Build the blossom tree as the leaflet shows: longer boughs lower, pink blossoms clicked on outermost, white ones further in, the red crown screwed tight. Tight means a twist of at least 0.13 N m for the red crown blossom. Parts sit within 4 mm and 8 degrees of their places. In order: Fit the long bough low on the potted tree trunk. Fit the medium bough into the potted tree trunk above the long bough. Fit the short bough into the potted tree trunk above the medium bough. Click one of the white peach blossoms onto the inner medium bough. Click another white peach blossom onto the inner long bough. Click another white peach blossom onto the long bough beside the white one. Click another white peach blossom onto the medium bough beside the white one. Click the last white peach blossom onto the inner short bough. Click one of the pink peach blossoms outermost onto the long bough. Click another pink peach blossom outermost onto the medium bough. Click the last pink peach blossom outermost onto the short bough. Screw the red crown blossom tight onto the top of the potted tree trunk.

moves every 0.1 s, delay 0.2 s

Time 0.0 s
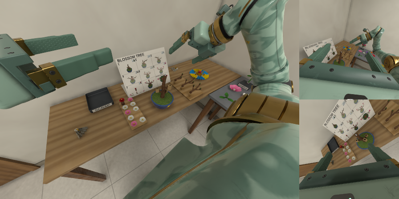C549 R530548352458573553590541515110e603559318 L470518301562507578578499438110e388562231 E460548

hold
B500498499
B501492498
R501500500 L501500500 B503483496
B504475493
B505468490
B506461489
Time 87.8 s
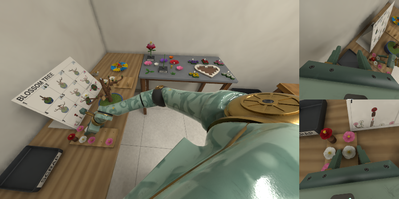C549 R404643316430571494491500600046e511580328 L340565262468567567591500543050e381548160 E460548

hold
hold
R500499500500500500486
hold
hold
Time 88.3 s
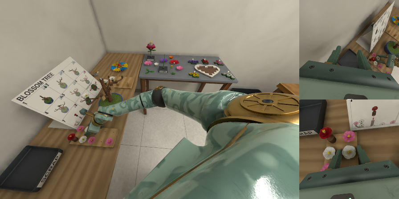C549 R404644316430571494492500600046e511580327 L340565262468567567591500542050e382548160 E460548

hold
R500500499500500500497
hold
hold
R501499500
hold
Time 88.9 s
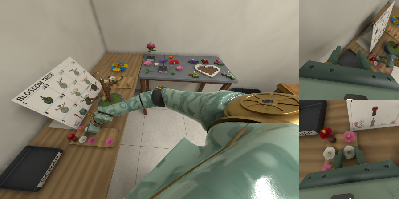C549 R404644316430571494492500600033e511580327 L340565262468567567591500542050e381548160 E460548

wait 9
R502492499
R505483498
R514475498500502500500
R523470499500503500500
R528466505500504500500e528485520
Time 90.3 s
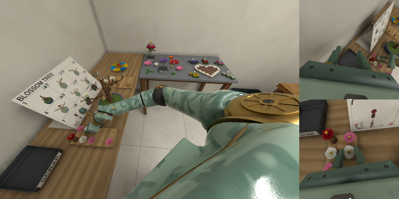C549 R405640316430571494492500600032e512579329 L341565262468567567591500542050e382548160 E460548

R528463512500505500500e528481520
R527462516500506500500e528480518
R527463519499506500500e527480516
R526463521500506500500e526478515
R524462522500507500500
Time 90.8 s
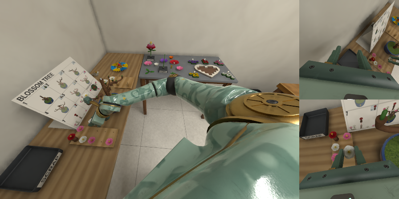C549 R417624319429571500499500600032e527572339 L340565262468567567591500542050e381548160 E460548

R523462524500507500500
R522463525500506500500
R520465526500505500500
R516469525499504500500
R508478521500503500500
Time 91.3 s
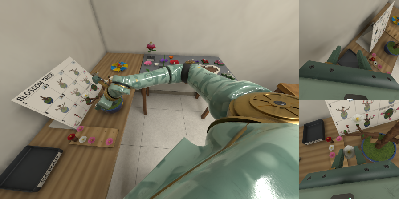C549 R432602333430570509513500599032e541560346 L340565262468567567591500542050e381548160 E460548

R501488515
R499494508
hold
R500499500
hold
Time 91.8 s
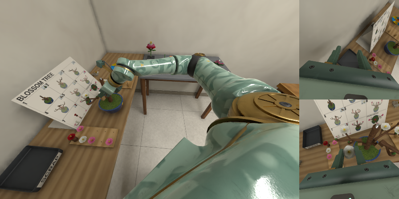C549 R435592342430570512517500599032e546554347 L340565262468567567591500542050e381548160 E460548

hold
hold
R493502501
R485503502
R481504502
R481504503
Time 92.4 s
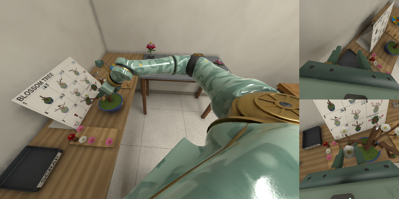C549 R433592343430570512517500599032e544554347 L340565262468567567591500543050e381548160 E460548

R482505503
R484506503500501500500
R490507502
R497508500500500500500
R501508500
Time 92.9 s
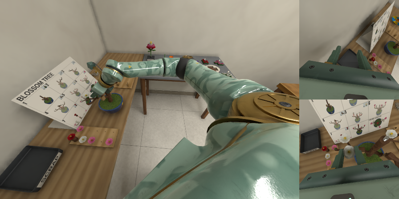C549 R423595344430571513518500598032e535556346 L341565262468567567591500543050e381548160 E460548

R501507500
hold
hold
hold
R500500500500500500511
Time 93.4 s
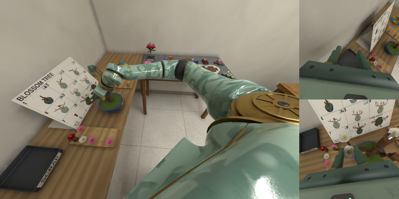C549 R423599344430571512517500598032e534558345 L340565262468567567591500542050e381548160 E460548

hold
hold
hold
R501496500
R501490500
R501486499e500489502
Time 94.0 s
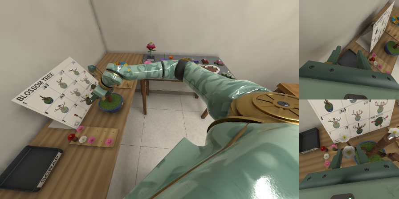C549 R423599344430571512517500598043e534558345 L340565262468567567591500542050e381548160 E460548

R500485499
R500488499
R500493500
R500498500500500500460
R501501500500500500460
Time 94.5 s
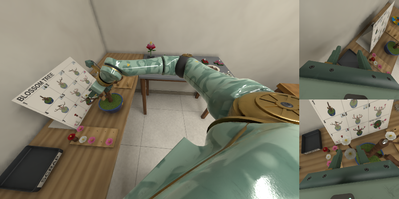C549 R423593345430571512517500598043e533554346 L340566262468567567591500543050e381548160 E460548

R501504500500500500464
R501509500
R500511499
R500511500
R501513500
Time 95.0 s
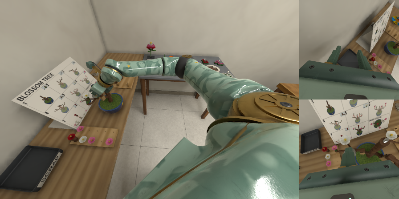C549 R423595345430570513517500598000e534555346 L340566262468567567591500542050e381548160 E460548

hold
hold
hold
R501500501
R500490498499500498510
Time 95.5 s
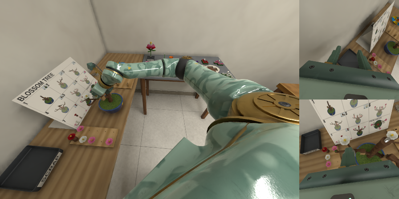C549 R423595345429569513517499599000e534557346 L340566263468567567591500542050e381548160 E460548

R494482486499498499500
R490481470500496499523
R486494459500494499500
R484508454500492500513
R483519454500491500500
